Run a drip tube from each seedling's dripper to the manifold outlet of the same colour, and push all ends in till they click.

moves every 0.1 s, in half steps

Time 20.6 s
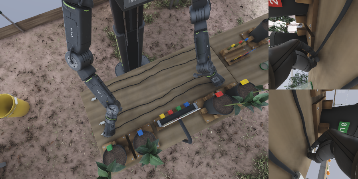C573 R456698243435571472539500408003t513528604i513550605m505537558r492534552l483533547e438626328 L638698323565571529460500591000t511459600i519464600m505463557r492467551l482467546e588632397

Rt501510497i502491497m500500497r500500498l500500498 Lt503497499i496501500m500500498r500500498
Rt501513496i502489496r500500498l500500498 Lt503501501i497499501m500500498l500499498
Rt501515495i502487495m500500498r500500498 Li500501500m500500498r500499498
Rt502517494i503485494m500500498l500501498 Lt506498500i500502500l500499499
Rt502518493i503484493m500500498r499501499 Lt506502502i499498502
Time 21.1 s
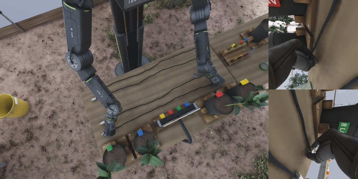C573 R456698243435571472539500408003t513527604i513549605m505537555r492533549l482533544e438626328 L638698323565571529460500591000t507459600i516463601m505463554r492466548l482466543e588632398

Rt502519493i503483493m500501498 Lt506504502i499496502r500499500
Rr500501499l500501499 Lt506511503i499488503m500501503r500500503l500500502
Rr500501499 Lt506518503i498481503m500502506r500501506l500501503
Lt505519503i497479503m500501507l501502506
Li498485502m500500504
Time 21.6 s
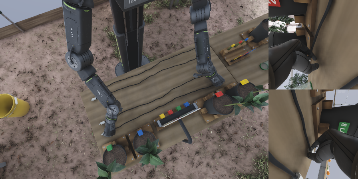C573 R456698243435571472539500408003t513528604i513549605m505538553r492535547l482535543e438626328 L638698323565571529460500591006t512475604i514447605m505464559r492466552l482466546e588632398

Lt501506501m500500502r500500502l500501503
Lm500500502r500500502
Ll500500501
hold
Lm500499501
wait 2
L502498501t500496499i500504499
